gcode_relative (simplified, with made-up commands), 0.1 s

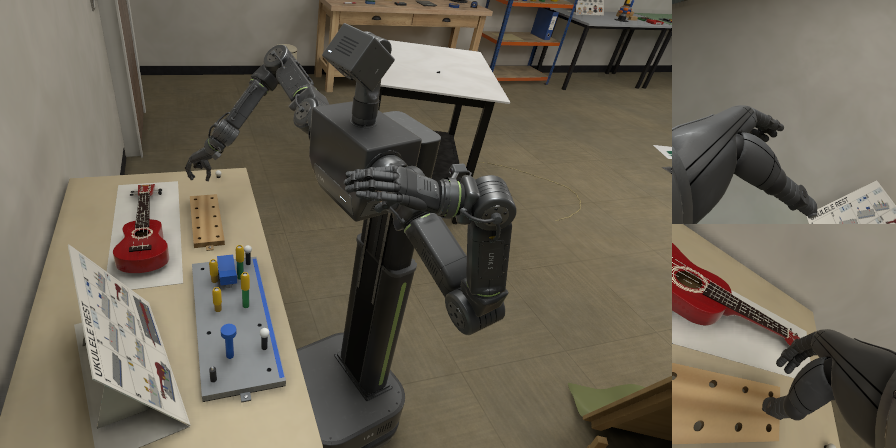R 333 -515 976, 0 0 -100, 78 -62 0, 39, tips 12 13 105, 20 65 105, 6 65 105, -9 34 56, -18 33 50. L 311 381 1431, 56 -64 -53, -66 4 -75, 81, tips 13 10 103, 18 -89 104, 3 -90 105, -11 -90 102, -24 -88 86. Base. Camera 732 907 1844, -46 -67 -58, -85 51 9

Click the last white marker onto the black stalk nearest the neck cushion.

T1 G91 G1 X-10.5 Y-20.6 Z-3.6 A0.2 B-0.1 C-3.4 S39.3
